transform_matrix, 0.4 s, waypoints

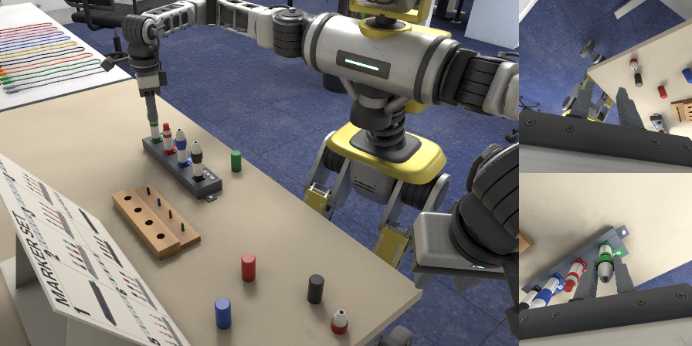R 311 -449 108, 0 0 -100, -51 -86 0, 24. L 453 322 210, -31 -22 -92, 58 -82 0, 35. Base. Camera 854 387 601, -62 -54 -57, -66 75 1
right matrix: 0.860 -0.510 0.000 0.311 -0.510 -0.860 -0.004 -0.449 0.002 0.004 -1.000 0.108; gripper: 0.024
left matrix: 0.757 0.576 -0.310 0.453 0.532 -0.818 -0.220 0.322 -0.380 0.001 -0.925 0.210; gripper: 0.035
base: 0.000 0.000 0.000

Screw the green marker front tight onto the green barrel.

right matrix: 0.808 -0.590 0.000 0.311 -0.590 -0.808 -0.004 -0.449 0.003 0.004 -1.000 0.103; gripper: 0.014
